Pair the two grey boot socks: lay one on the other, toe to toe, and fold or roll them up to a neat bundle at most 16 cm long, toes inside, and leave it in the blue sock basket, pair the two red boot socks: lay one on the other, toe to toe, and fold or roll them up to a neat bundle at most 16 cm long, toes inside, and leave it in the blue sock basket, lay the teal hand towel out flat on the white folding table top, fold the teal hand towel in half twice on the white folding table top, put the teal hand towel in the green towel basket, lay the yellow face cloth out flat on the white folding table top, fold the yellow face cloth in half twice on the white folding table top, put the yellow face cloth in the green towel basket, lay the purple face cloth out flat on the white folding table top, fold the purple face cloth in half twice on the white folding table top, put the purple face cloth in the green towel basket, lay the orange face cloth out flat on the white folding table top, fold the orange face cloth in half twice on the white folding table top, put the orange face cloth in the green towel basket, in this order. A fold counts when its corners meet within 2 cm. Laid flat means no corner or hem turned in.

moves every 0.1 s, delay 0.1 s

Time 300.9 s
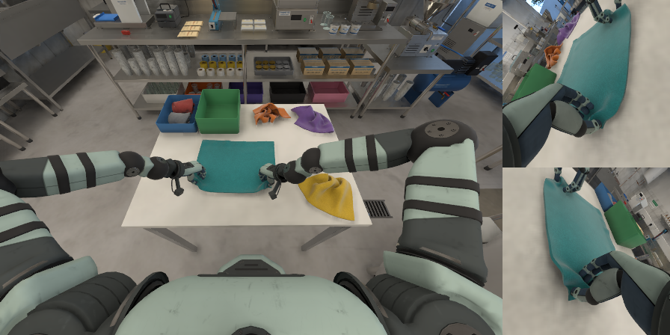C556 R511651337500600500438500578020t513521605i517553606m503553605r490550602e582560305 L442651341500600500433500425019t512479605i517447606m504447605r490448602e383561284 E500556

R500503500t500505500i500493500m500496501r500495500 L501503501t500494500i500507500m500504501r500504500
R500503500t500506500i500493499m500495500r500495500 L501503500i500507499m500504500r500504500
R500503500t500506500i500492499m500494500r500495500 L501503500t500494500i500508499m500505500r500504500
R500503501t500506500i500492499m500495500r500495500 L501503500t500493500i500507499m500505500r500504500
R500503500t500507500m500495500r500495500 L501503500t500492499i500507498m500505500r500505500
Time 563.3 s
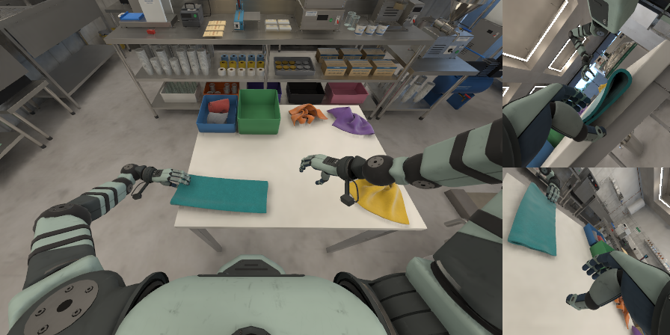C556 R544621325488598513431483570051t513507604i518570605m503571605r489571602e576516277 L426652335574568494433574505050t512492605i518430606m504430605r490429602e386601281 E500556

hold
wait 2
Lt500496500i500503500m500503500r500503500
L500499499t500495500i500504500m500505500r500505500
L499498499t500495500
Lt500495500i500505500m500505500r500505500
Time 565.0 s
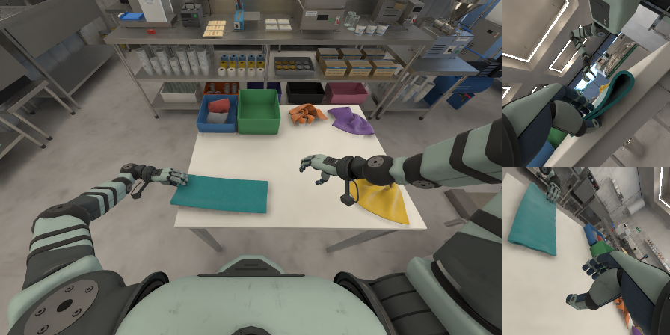C556 R544621325488598513431483570051t513507604i518570605m503571605r489571602e576516277 L426651334574567494433574505016t513478605i518450605m503447605r490446602e386601281 E500556

L499498499t500495500i500506500m500505500r500505500
Lt500494500i500506500m500505500r500505500
L500499499t500494500i500507499m500505500r500505500
L500499499t500497500i500508498m500506500r500505500
L499498499t500498499m500506499r500505500
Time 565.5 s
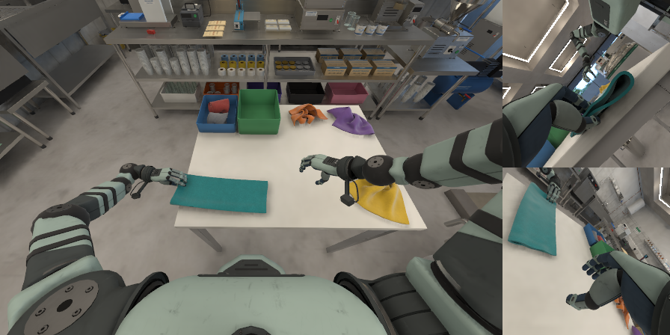C556 R544621325488598513431483570051t513507604i518570605m503571605r489571602e576516277 L425651335574567494433574505007t513473605i518455606m503454606r490454602e386601281 E500556

Li499504499m500507499r500505500
Lt500489497i499505498m500503498r500505500
L500499499t501481495i498509497m501504498
Lt502474491i498513494m501505496
Lt503474490m501506496
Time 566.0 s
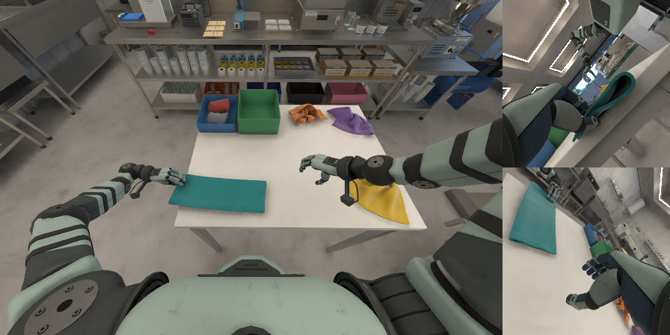C556 R544621325488598513431483570051t513507604i518570605m503571605r489571602e576516277 L425651335574567494433574505004t512474605i518458605m503457606r490460603e385601281 E500556

L500500499i498514494
Lt502476490m501508496
hold
Li498515493
L501499499
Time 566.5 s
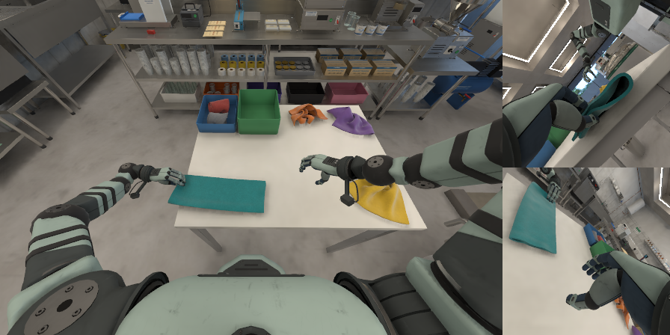C556 R544621325488598513431483570051t513507604i518570605m503571605r489571602e576516277 L425651335574567494433574505002t512471605i517457606m504456606r490461603e386601281 E500556

L501496499500500501500
L502492499500501502500
L504484499501501504500t502476491
L506477499501500506500
L508472498501500507500
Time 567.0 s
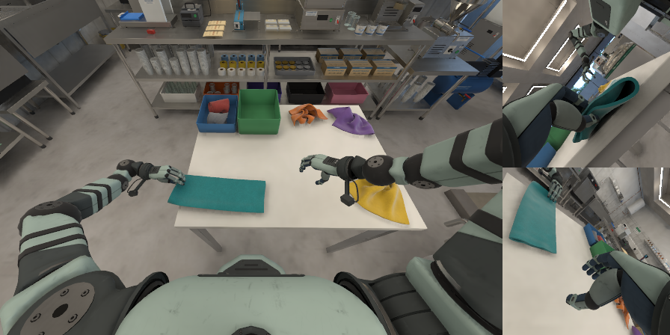C556 R544621325488598513431483570051t513507604i518570605m503571605r489571602e576516277 L426646335571570494430571506002t513471605i519457606m504456606r490461603e384597281 E500556

L511470497500501508500
L515471497500500509500
L517473497501500510500
L520474496501500511500
L523475495501500511500
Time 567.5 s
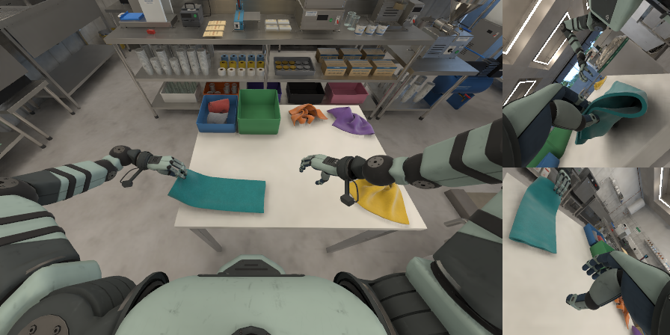C556 R544621325488598513431483570051t513507604i518570605m503571605r489571602e576516277 L433632334560580495420560507002t513471605i519457606m504456606r490461603e381573283 E500556

L526478495501500511500
L527482496501500512500
L529486496501500513500e518462504
L530488496501500513500e521466506
L532490496501500513500e525468508
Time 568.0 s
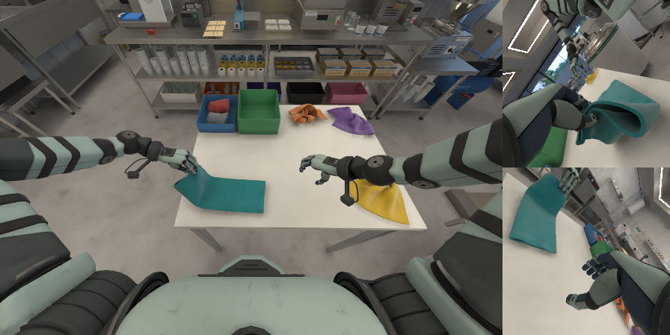C556 R544621325488598513431483570051t513507604i518570605m503571605r489571602e576516277 L446623332541591496409541508002t513471605i519457606m504456606r490461603e388549285 E500556

L533491496501500514500e529470509
L534493495501500514500
L533496495501500513500i497515494
L533498496501500513500
L533501497501500513500
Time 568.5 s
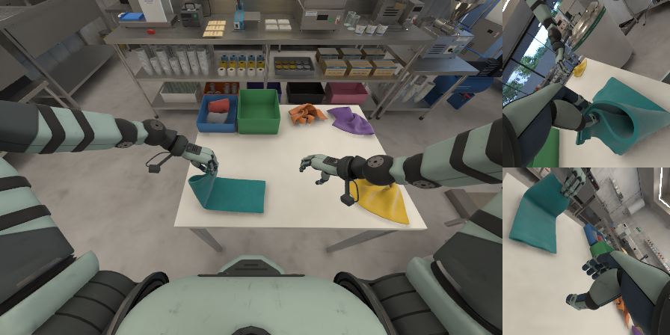C556 R544621325488598513431483570051t513507604i518570605m503571605r489571602e576516277 L463620330518598498402518508002t513471605i518457606m504457606r490461603e403533289 E500556

L532505496501500513500
L531508496502500512500
L528510496502500511500
L525510496501500510500
L518508497501500508500
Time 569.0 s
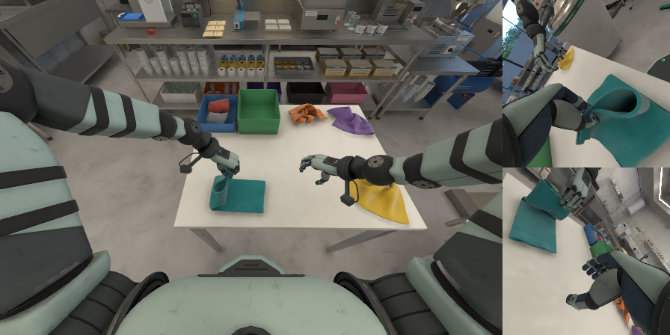C556 R544621325488598513431483570051t513507604i518570605m503571605r489571602e575516277 L478624329496600500400496508002t512472605i516457606m504457606r490461603e422526294 E500556

L511506498500500505500
L505503499500500502500
hold
hold
hold
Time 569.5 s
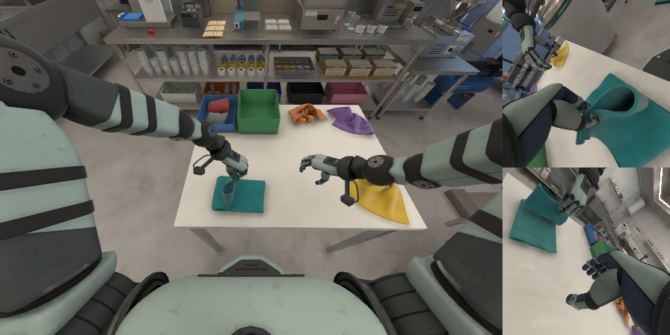C556 R544621325488598513431482570051t513507604i518570605m503571605r489571602e575516277 L483626329489599500401489508002t512472606i516458606m504457606r490461603e431525296 E500556

hold
hold
L499499499
L498499499
hold
hold
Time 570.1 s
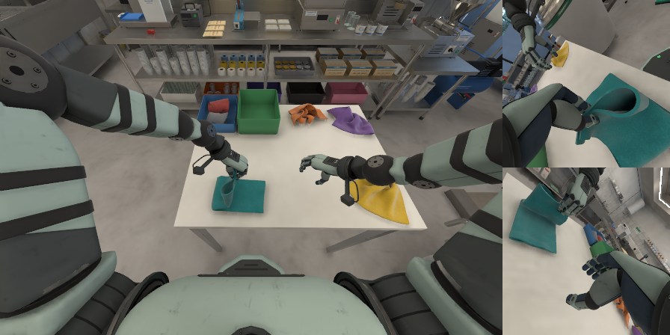C556 R544621325488598513431482570051t513507604i518570605m503571605r489571602e575516277 L482626329489599500401489508002t512472606i516458606m504457606r490461603e431525296 E500556

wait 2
R500499499 L502501499500500501500
R501499499 L505502499501500503500
R503498499 L510504499501500506500
R504498499 L514505498501500508500
R506498499 L517508497501500510500
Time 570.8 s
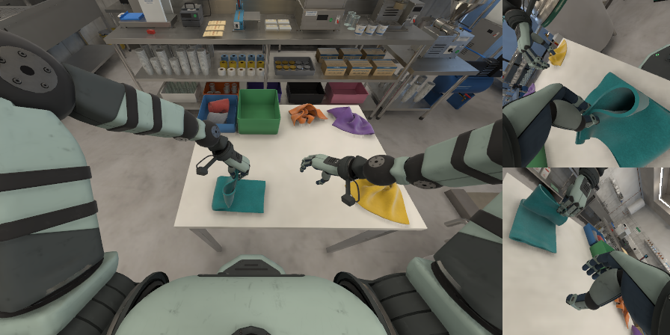C556 R545621325488598513431483570051t513507604i518570605m503571605r489571602e576516276 L484627329485599501401485508002t512472606i516458606m504457606r490461603e435525296 E500556

R507497499500501500500 L518510497501500511500
R506497499 L518512497502500512500
R505497499 L517513497502500512500
R506497499 L515514497501500512500
R506497499 L514515498501500512500
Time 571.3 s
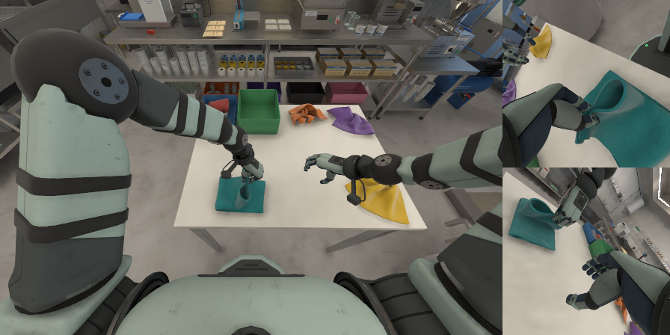C556 R548620325488598513431482571051t513507604i518570605m503571605r489571602e577516275 L493633328465594503407465508002t512472606i516458605m504457605r490461603e453527296 E500556

R505497499 L513515498501500511500e528516503
R504497499 L511514498501500510500e520516505
R502498499 L506510498501500507500e513513505
R501498499 L503506498501500504500e507509503
Le503505502
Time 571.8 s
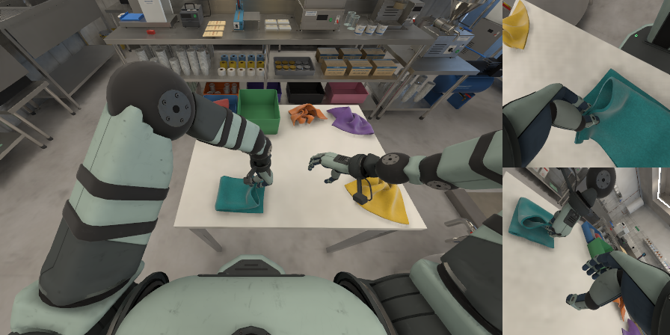C556 R550619325488598513431482571051t513507604i518570605m503571605r489571602e578515273 L499640327449586504415448507002t512472606i516458605m504457605r490461603e466534298 E500556

L500500499
hold
hold
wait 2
R498500499
R497500499
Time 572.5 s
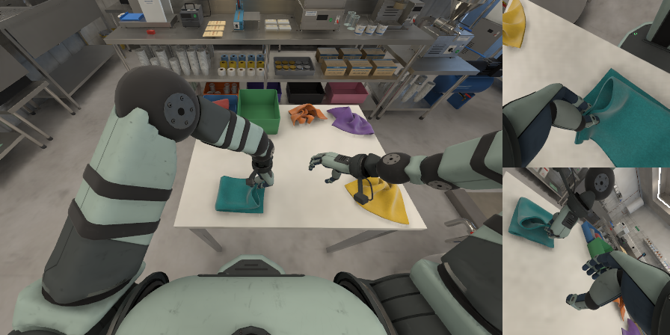C556 R551619325488598513431482571051t513507604i518570605m503571605r489571602e578515273 L499641327447585504415447507002t512472606i516458605m504458605r490461603e467535298 E500556

hold
hold
hold
Le496504504
Le487509511
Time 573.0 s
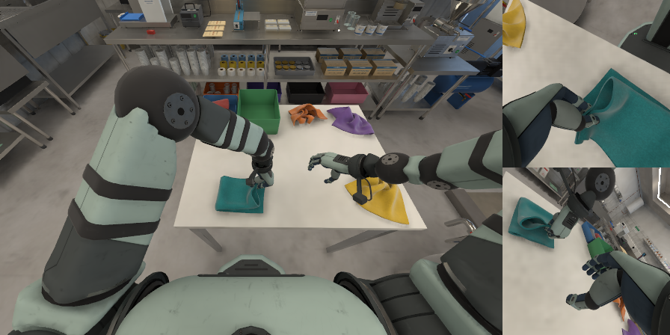C556 R550619325488598513431482571051t513507604i518570605m503571605r489571602e578515273 L499641327447585504415447507002t512472606i516458605m504458605r490461603e467535298 E500556

Le481514516
L499499499e480517517
R499499499 Le482520516
L500499499500501500500e484521514
Le485524514
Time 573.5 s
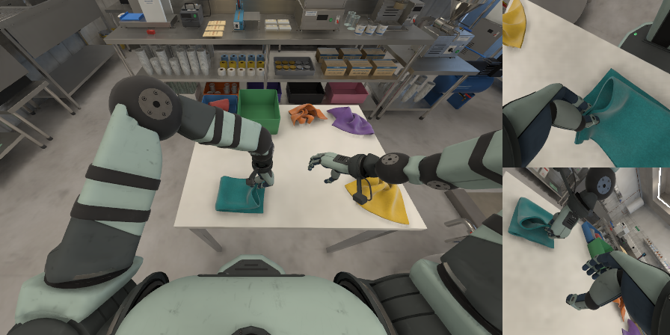C556 R550619325488598513431482571051t513507604i518570605m503571605r489571602e578515273 L499641327447585504415447507002t512472606i516458605m504457605r490461603e457541305 E500556

L500499498e487525513
Le488527512
Le491528510
L500500499500500501500
L502500499500500502500
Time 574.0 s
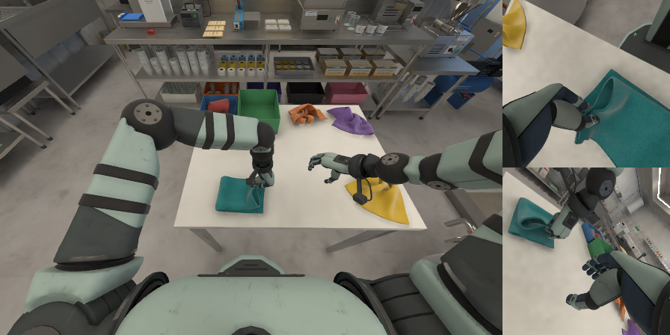C556 R550619325488598513431482571051t513507604i518570605m503571605r489571602e578515273 L499641327447585504415447507002t512472606i516458605m504457605r490461603e450554311 E500556

L506501498501500504500
L508503498501500505500
L508505499501500505500
L507506499500500505500
L506507498500500505500
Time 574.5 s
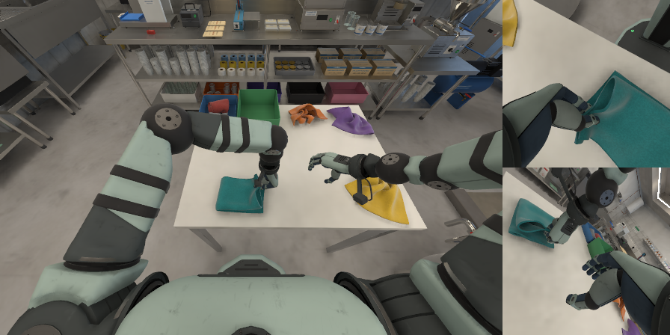C556 R550619325488598513431482571051t513507604i518570605m503571605r489571602e578515273 L502643327441580505420441507002t512472606i516458605m504457605r490461603e457556311 E500556

L506506498501500505500
L504505498501500504500
L502503498
L500502499
L499500500500500500500
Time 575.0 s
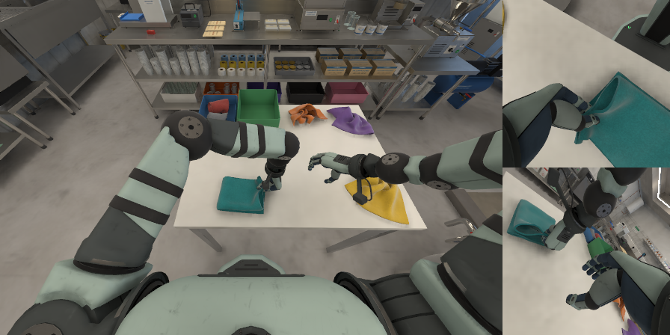C556 R550619325488598513431482571051t513507604i518570605m503571605r489571602e578515273 L505646327436576505424436507002t512472606i516458605m504458605r490461603e465558309 E500556

hold
hold
L498497499
L496495499t502484494i501506498m499499499r499494501
L496495500t501503499i502487502m499485501r499483502
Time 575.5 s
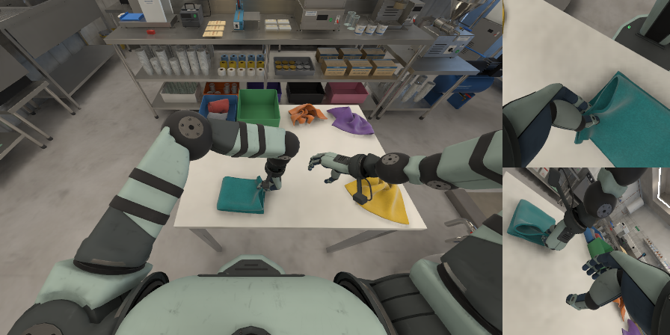C556 R550619325488598513431482571051t513507604i518570605m503571605r489571602e578515273 L505645327436576505424435507002t512472606i516458605m504457605r490461603e466558308 E500556

L498495499500500499500t500517499i501477501m499475501r498470500
L501495499500500498500t500521499i500473499m500479500r500477499
L504495498500500497500i499480497m500486499r501487498
L505496498t500509500i500489498m500493499r501492499
L503496498500500498500t500502500
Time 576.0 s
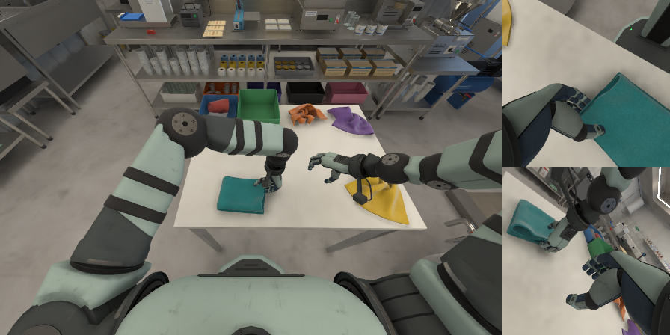C556 R550619325488598513431482571051t513507604i518570605m503571605r489571602e578515273 L505643327438578505422438507047t512491604i517431605m503432605r489433603e464556309 E500556

L502496498500500498500i500499500
L501497499500499497500e496503502
L501497499e496504502
L501497499500500498500
L502497499500500498500
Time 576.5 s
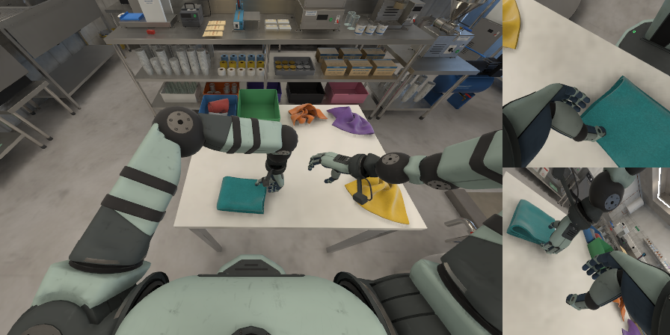C556 R550619325488598513431483571051t513507604i518570605m503571605r489571602e578515273 L507641326441580505420441506050t512492605i517429605m503430605r489429602e462556309 E500556

L502497498500500497500
L502497498500500497500
L501497499500499497500
L500498499500499498500
L500498499500500498500
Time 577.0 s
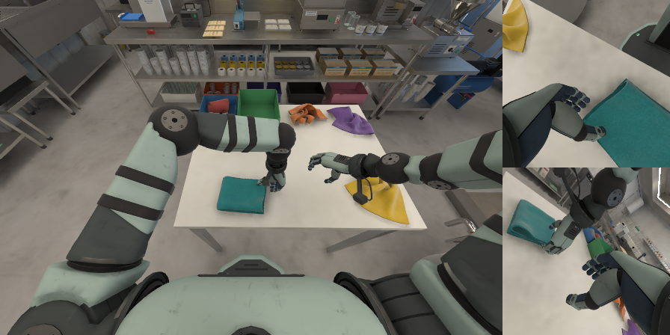C556 R550619325488598513431482571051t513507604i518570605m503571605r489571602e578515273 L508640326445583504417445506050t512492605i517429605m503430605r489429602e460556310 E500556

L500498499500500498500
L500498499500500498500
L500498499500500497500
L500498499
L499498499500499498500
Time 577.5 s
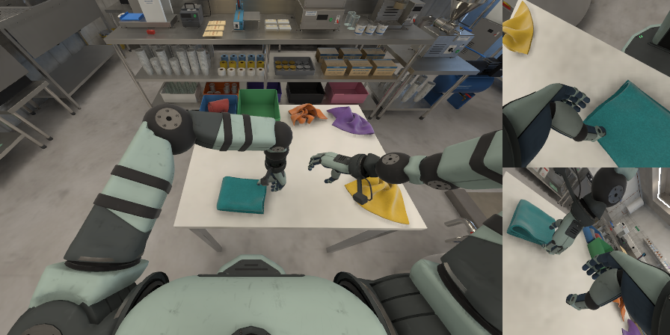C556 R550619325488598513431482571051t513507604i518570605m503571605r489571602e578515273 L509639326448585504415448506050t512492605i517429605m503430605r489429602e458556310 E500556

L499499498500499498500
L499500499500500498500
hold
L499499499
hold
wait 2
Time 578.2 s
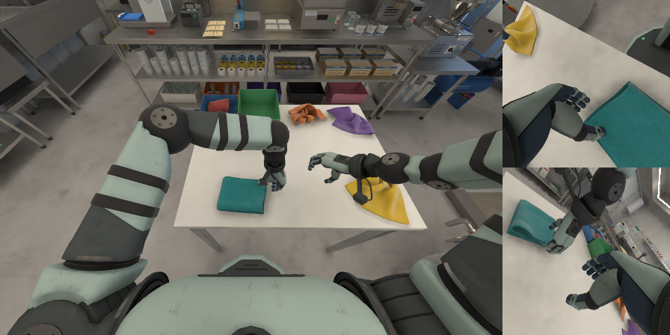C556 R550619325488598513431482571051t513507604i518570605m503571605r489571602e578515273 L509639326450587504414450506050t512492605i517429605m503430605r489429602e456556311 E500556

R499499499500499500500t500497500i500503500m500503500r500503500 L497496500500499498500
R498499499t500494500i500507500m500507500r500507500 L494491500500497496500
R496499499499497499500t500491500i500510500m500510500r500510500 L489484500500495493500
R494500499499496499500t500490500i500510500m500510500r500510500 L484478501500493490500
R490501499499495499500m500506500 L477473502501492487500
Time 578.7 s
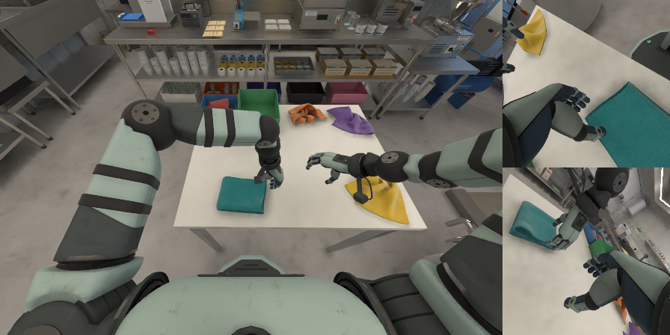C556 R550619325488599511429483569065t512501604i518579605m503579605r489579603e577515273 L506635327456590501410456501050t512492605i517429605m503430605r489429602e449554311 E500556

R487501498499495499500 L473471502501490484500
R485501499499494498500 L470472501500490484500
R483502499499493498500 L467473501501489484500e438507486
R480504499499492498500 L465475500502488487500
R476506500498489498500 L462477500503485490500
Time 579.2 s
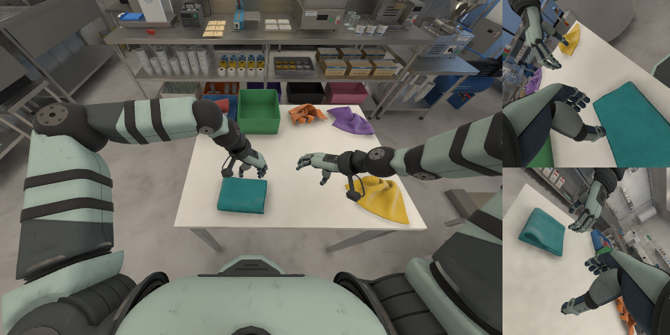C556 R543620325489599508422487561075t512495604i518583605m503583605r489584602e574515277 L493621328483599498403483483050t512492605i517429605m503430605r489429602e418553308 E500556

R471507501498488497500 L459476500503485491500
R467509501499487497500 L455477500503485492500
R462511501499487497500 L452480499503484492500
R460513501499488497500 L452483499503484491500
R459514501499488498500 L453486498503485492500
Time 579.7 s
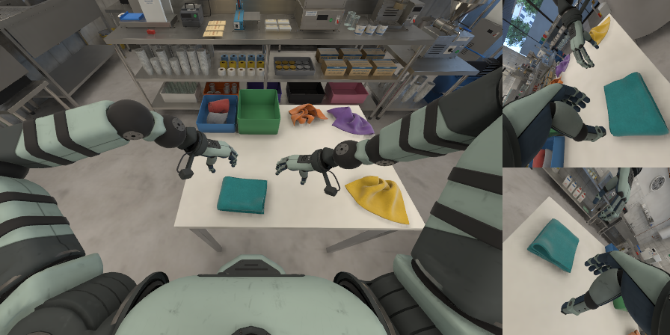C556 R526625326493600503409493542075t512495604i518583605m503583605r489584602e563518286 L470610328500600501411500455050t512492605i517429605m503430605r489429602e391555291 E500556

R460514501499488498500 L453489498503485493500
R461514501499489498500 L454492497503485495500
R460515501499490498500 L455494496503486497500
R458516501500491498500 L456495496503486498500
R457517501500491498500 L455495496502486498500
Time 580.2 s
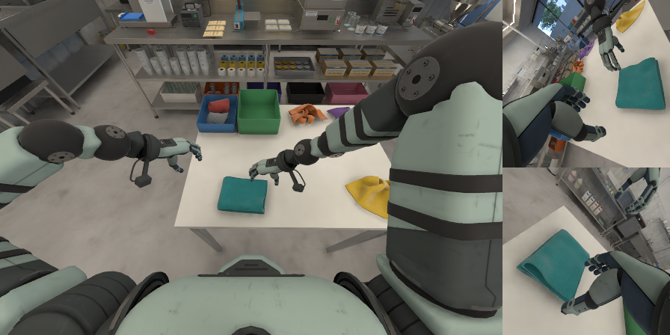C556 R505633327497600500403497523075t512495604i518583605m503583605r489584602e548525295 L446605328509599508427513433050t512492605i517429605m503430605r489429602e373562267 E500556

R460516500500492498500 L458497495502487498500
R466515500500493499500 L465498496502489499500
R476510500500495500500 L476498497501492499500
R485506500500497500500 L486498498501495500500
R494503500e498505503 L495499498
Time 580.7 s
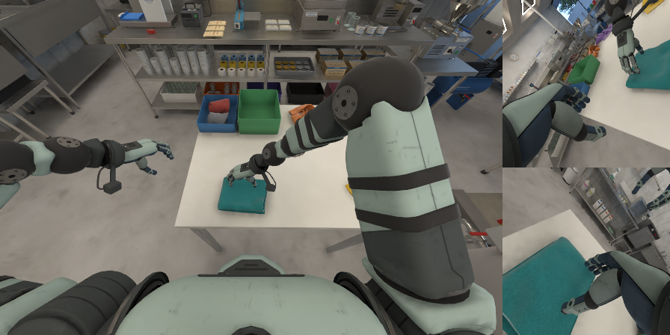C556 R487641328500600499401500511075t512495604i518583605m503583605r489584602e534533300 L428604326511599513442517421050t512492605i517429605m503430605r489429602e369570249 E500556

R499501499 L499499498500499500500
hold
hold
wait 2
R502499499 L502499499
R503499500 L503499499
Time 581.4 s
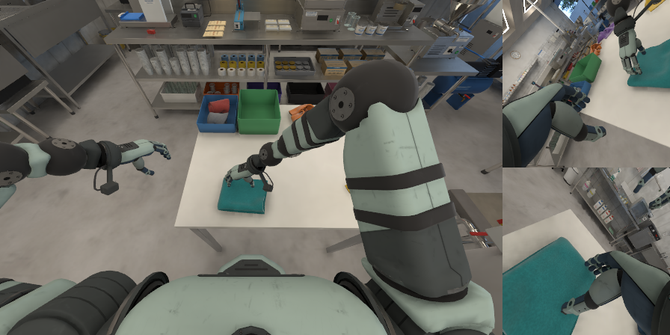C556 R486641328500600500401500510075t512495604i518583605m503583605r489584602e534534301 L426604326511599514443517420050t512492605i517429605m503430605r489429602e368571248 E500556

hold
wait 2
R501500499
R501500500 B499500500
R501499502 B497500500
R500499504 B495499500
